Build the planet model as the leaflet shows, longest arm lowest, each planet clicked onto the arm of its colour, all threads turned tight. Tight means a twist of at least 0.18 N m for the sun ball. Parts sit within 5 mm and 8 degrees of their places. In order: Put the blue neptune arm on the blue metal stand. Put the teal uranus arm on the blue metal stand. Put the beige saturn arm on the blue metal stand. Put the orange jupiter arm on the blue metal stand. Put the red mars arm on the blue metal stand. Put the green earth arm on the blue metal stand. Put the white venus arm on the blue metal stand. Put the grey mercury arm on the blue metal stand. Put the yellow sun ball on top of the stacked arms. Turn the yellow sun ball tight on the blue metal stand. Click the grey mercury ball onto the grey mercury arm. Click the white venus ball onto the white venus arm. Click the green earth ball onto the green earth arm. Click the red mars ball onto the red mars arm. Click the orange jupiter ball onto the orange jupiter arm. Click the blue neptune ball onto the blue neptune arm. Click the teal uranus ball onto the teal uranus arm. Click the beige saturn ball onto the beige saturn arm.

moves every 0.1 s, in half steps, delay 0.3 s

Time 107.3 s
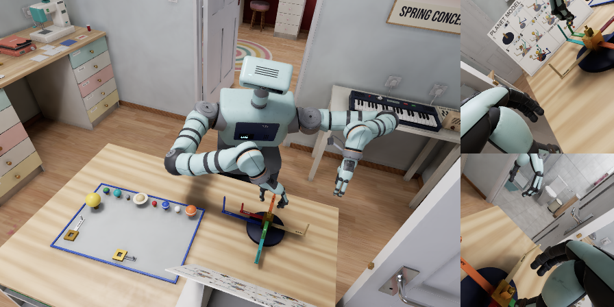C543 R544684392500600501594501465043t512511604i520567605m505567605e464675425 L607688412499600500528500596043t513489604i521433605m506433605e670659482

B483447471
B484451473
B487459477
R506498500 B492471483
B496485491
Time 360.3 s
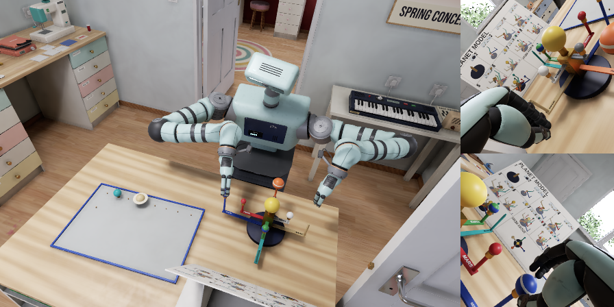C543 R508690407497595468486468406035t512516604i520564605m506563606e444672466 L589692398500600500557500582000t513465604i520458605m505459605e671661443

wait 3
R499494503
R499490503
R499482503
R499476503
R499468503
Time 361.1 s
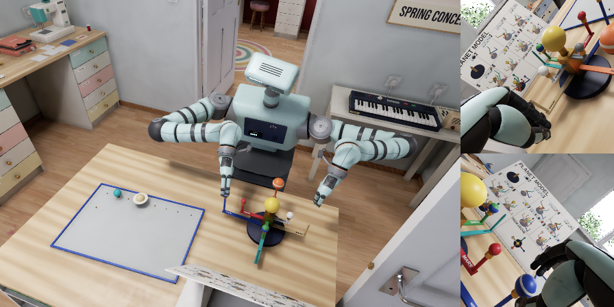C543 R508689407497595468486468406041t513513604i520566605m506566605e444672466 L589692398500600500557500582000t513465604i520458605m505459605e671661443

R495466503
R473482506
R447502512500498500500
R416516518
R393522522498498501500
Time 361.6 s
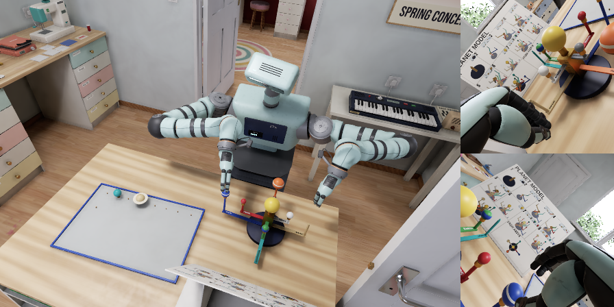C543 R506683407497595469486468406041t513513604i520566605m506566605e442668468 L589692398500600500557500582000t513465604i520458605m505459605e671661443

R384526522498496501500
R382526523500496500500
R382526523500496500500
R382526523498496501500
R381526521
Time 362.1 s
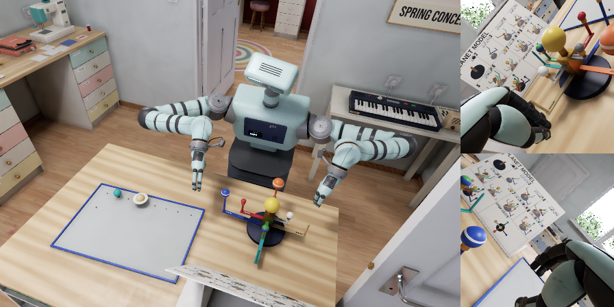C543 R481689411498595468489468406041t513513604i520566605m506566605e429674488 L589692398500600500557500582000t513465604i520458605m505459605e671661444

R383526520500496500500
R383524520500496500500
R384524522498496501500
R384526522498496501500
R384526522
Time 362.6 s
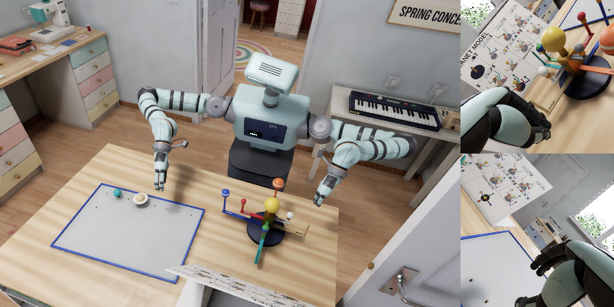C543 R448697417499595467493467406041t513513604i520566605m506566605e422669520 L589692398500600500557500582000t513465604i520458605m505459605e671661443

R387524523498498501500
R393522521499496503500
R418516517499496503500
R447510512
R475502509
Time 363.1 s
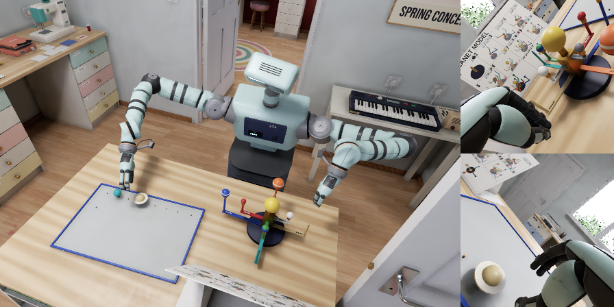C543 R413705423499594466496466406041t513513604i520566605m506566605e425660531 L589692398500600500557500582000t513465604i520458605m505459605e671661443

R494498506
R502496503
hold
hold
hold
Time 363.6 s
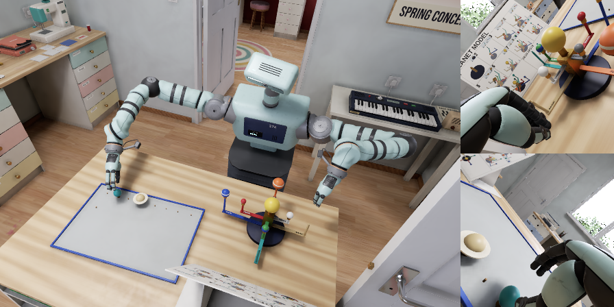C543 R406707424499594466498466406041t513513604i520566605m506566605e424663531 L589692398500600500557500582000t513465604i520458605m505459605e671661443

hold
R502494503
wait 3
R502512503
R502528503
R502530503
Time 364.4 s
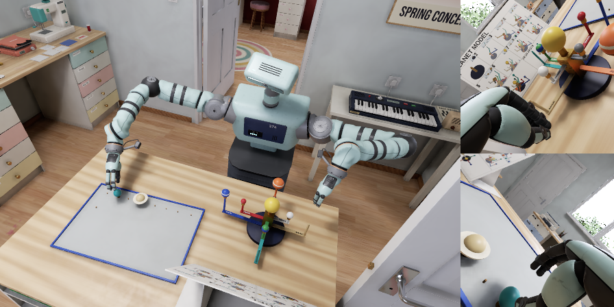C543 R406706424499594466498466406041t513513604i520566605m506566605e424662531 L589692398500600500557500582000t513465604i520458605m505459605e671661443

R501526502
R502522503
R502518503
R502510503
hold
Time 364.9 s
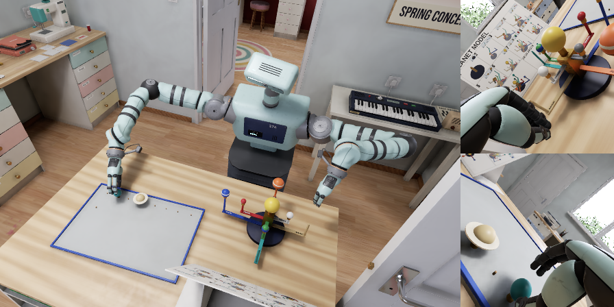C543 R406713424499594466498466406041t513513604i520566605m506566605e423666530 L588692398500600500557500582000t513465604i520458605m505459605e671661443

hold
hold
R499496503t500505500i500495500m500495500
hold
Rt500505500i500495500m500494500
Rt500504500i500495500m500494500
